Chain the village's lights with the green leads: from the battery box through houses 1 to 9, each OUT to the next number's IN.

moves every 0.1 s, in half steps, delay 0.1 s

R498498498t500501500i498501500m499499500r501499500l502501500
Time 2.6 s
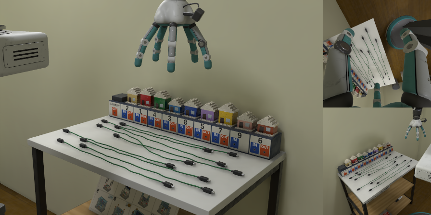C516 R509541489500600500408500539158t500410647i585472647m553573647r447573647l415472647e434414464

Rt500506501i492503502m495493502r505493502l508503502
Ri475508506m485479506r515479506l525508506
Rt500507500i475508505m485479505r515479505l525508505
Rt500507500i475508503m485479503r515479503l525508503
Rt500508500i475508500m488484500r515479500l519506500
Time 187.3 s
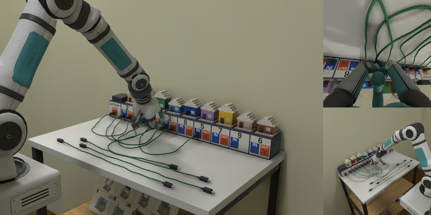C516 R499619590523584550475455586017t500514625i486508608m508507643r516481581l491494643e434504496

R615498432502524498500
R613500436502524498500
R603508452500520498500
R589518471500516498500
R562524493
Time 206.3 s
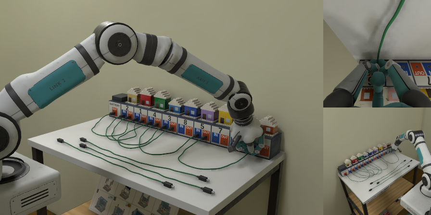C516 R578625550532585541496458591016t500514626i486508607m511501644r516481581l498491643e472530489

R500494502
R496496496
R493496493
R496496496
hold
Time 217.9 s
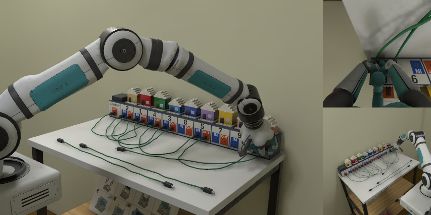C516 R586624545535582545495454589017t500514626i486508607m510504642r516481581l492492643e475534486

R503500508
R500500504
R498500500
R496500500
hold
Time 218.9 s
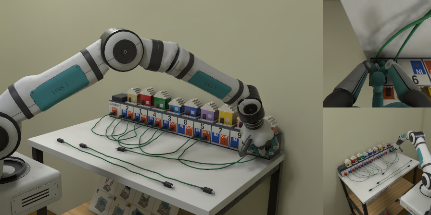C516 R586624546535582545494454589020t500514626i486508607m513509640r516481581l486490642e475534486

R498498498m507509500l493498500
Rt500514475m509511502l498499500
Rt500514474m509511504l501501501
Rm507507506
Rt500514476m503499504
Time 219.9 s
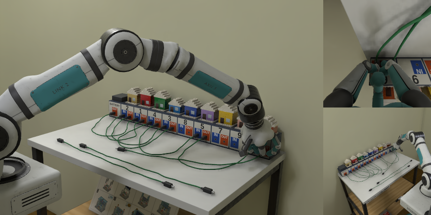C516 R586624546535583545495454589019t500514626i486508607m514505643r516481581l482489642e475534486

R486498482495500505500m505509499
R483500478495500505500t500514476m503511500
R484500480m500509503l501502502
R488500487m496504504l501504503
Rm495500503l501504503
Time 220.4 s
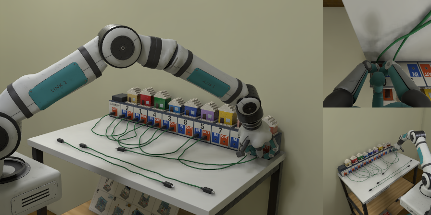C516 R582625541532585542496457590024t500514626i486508607m515515644r516481581l482490644e474531485

Rt500514475m496499502l501503502
Rt500514474
Rm498500501l500502501
Rt500514477
hold
R498496500t500514476
hold
Rt500514475
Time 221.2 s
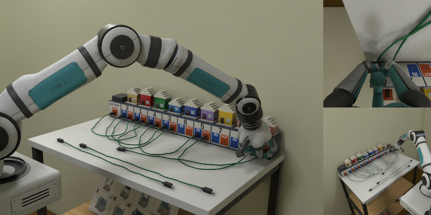C516 R583625542532585542496457590022t500514626i486508607m511515646r516481581l482495647e474531485

Rt500514474
hold
Rt500514476m493490497l512504497
hold
Rm492489497l513504496
Rm494492497l512504495
Rt500514475m491489494l514505494
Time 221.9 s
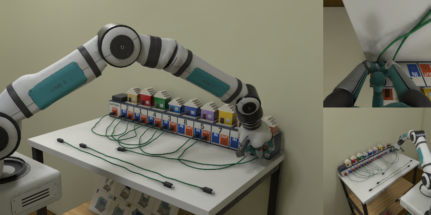C516 R583625542532585542496457590015t500514626i486508607m506507646r516481581l491496646e474531485

Rt500514474m489487491l515506492
Rm486486488l518508488
Rt500514476m483485485l519510485
Rm482486485l519511485
Rm481487485l519513485
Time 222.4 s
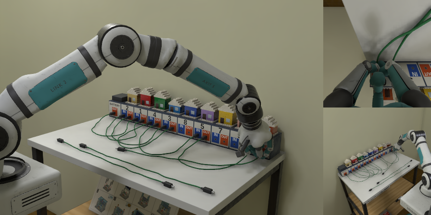C516 R583625542532585542496457590015t500514626i486508607m507505647r516481581l493496647e474531485

hold
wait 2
R500496502
R502494504
R507494509
R510494513
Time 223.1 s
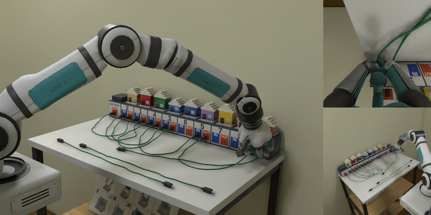C516 R583625542532585542496457590015t500514626i486508607m507505647r516481581l494495647e474531485

R510494515
R512494517t500514475m491498495l504507495
R512494519t500514474m486500493l503511494
R512494519m481501492l501516494
Rt500514476m479498489l505518491
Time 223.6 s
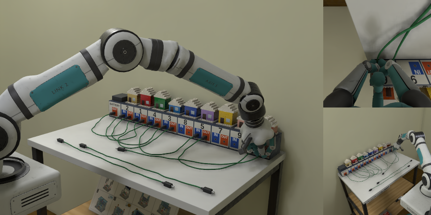C516 R585624544531585541496458590017t500514625i486508607m511501644r516481581l496491644e475534486

Rm477495487l508519490
R505496507m476493486l512520488
R500496500
R495498495
R493498493
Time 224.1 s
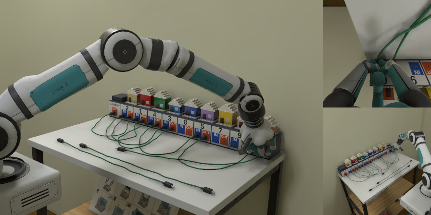C516 R584624543532585542496457590016t500514626i486508607m508504645r516481581l493494645e475533486

hold
R498496500
hold
hold
Rm505506500l493498500
Rt500514475m506509501l490496501
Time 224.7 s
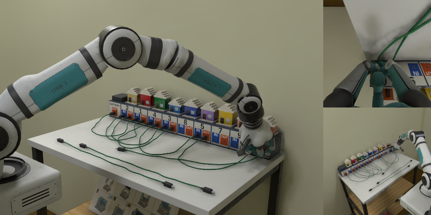C516 R583625543532585542496457590016t500514626i486508607m507507645r516481581l491497645e474532486

Rt500514474m506509500l490496500
Rm506509500l490497500
Rt500514476m503505500l495499500
Rm500501501l499501501
Rm497498502l502501501
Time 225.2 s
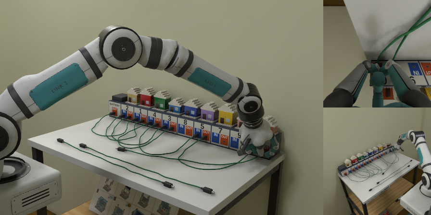C516 R584624543532585542496457590024t500514626i486508607m513517645r516481581l480493645e474532486

Rm495495501
Rt500514475m498498501
Rt500514474
Rm501501500
Rt500514476
R498496496l501500501
R488484485
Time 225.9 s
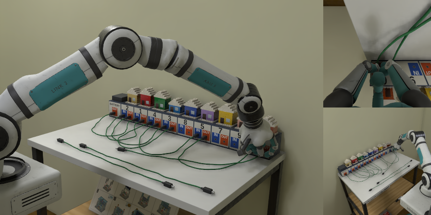C516 R584624543532585542496457590021t500514625i486508607m511514647r516481581l482494646e474532485

R471474475500498498500
R441468477500484498500t500514475
R412476486500466500500t500515474
R390486503500452502500
R377494516500444502500t500514477
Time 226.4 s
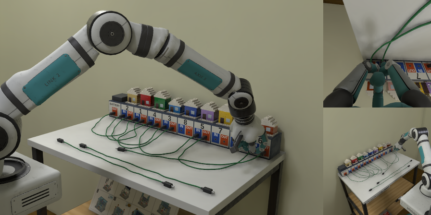C516 R569619539526585547481457588022t500514625i486508607m511515647r516481581l483494647e465519481

R372498523500438500500
R372498523500436500500
R372498525500438502500t500514476
R372498527500438502500t500514475
R372498527500436502500t500514474
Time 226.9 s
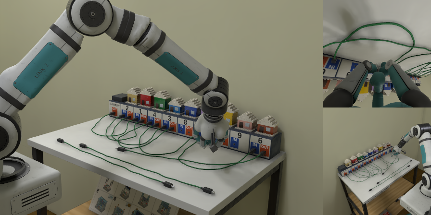C516 R538619545500585553441457568022t500514626i486508607m511515647r516481581l483494647e457511481

R370498527500436502500
R370500527500438500500t500514477
R370498527500438500500t500514477
R371498529498438502500t500514476
R373498529498438502500
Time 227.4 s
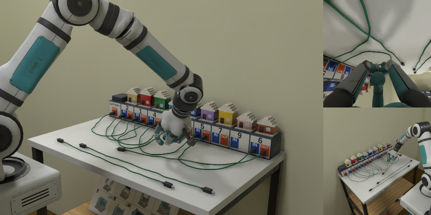C516 R500619552470585543412458521022t500514626i486508607m511515647r516481581l483494647e446506486

R384498526500444502500t500514475
R400498522500452502500t500514474
R427500515500464500500
R451500510500476500500t500514477
R476498505
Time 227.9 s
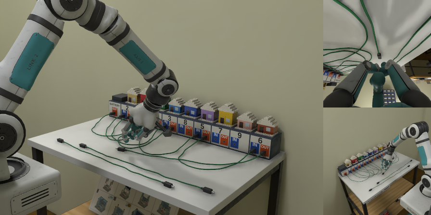C516 R474619558454585526411458482022t500514625i486508607m511515647r516481581l483494647e439504490

R492498501500496502500t500514476
hold
R502498498t500514475
Rt500514474
hold
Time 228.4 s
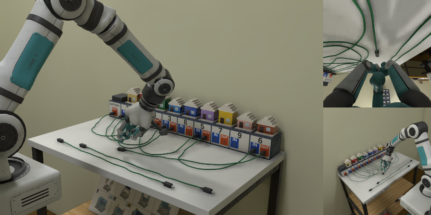C516 R472619559453585524412457479022t500514626i486508607m511515647r516481581l483494647e439504491

Rt500514477
hold
Rt500514476
hold
Rt500514475
Rt500514474
hold
Rt500514476
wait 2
R498520498500504500500
R494542499500508500500t500514475
R490546501500508500500t500514474
R488536501502506500500
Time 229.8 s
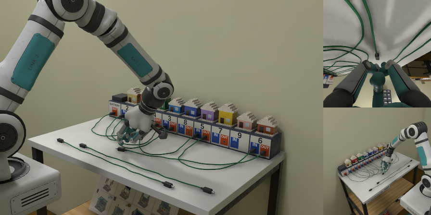C516 R471625559453585526412457482022t500514626i486508607m511515647r516481581l483494647e441506493

R492520501t500514476
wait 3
Rt500514475
Rt500515474
hold
Rt500514477
Rm494491499l510504499
